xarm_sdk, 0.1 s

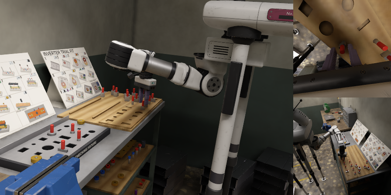R 576 -134 921, 0 0 -100, 94 -35 0, 30. Camera -30 1107 1294, 42 -87 -25, -89 -45 9
arm.set_servo_cartesian([576.3, -134.0, 920.7, 180.0, 0.1, 69.3])
arm.set_gripper_position(231)

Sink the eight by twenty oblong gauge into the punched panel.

arm.set_servo_cartesian([576.2, -133.9, 909.7, 179.9, 0.1, 69.4])
